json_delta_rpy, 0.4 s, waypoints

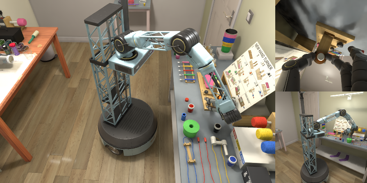R 775 -2 120, -23 84 -49, -84 -43 -34, 28, tips 0 -29 176, 30 94 177, 0 22 178, -30 94 177. Base. Camera 743 -1064 1132, -35 62 -70, 88 47 -3

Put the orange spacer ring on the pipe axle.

{"arm": {"position": {"x": 0.0, "y": -0.1, "z": 0.1}, "grip": 0.21, "thumb": {"thumb_x": 0.0, "thumb_y": -2.5, "thumb_z": 0.2}, "index": {"index_x": 0.0, "index_y": -0.1, "index_z": 0.1}, "middle": {"middle_x": 0.0, "middle_y": 1.0, "middle_z": 0.0}, "ring": {"ring_x": 0.0, "ring_y": 0.7, "ring_z": 0.0}}, "base": {"forward": -0.1, "left": 0.0, "turn_left": 0.0}}
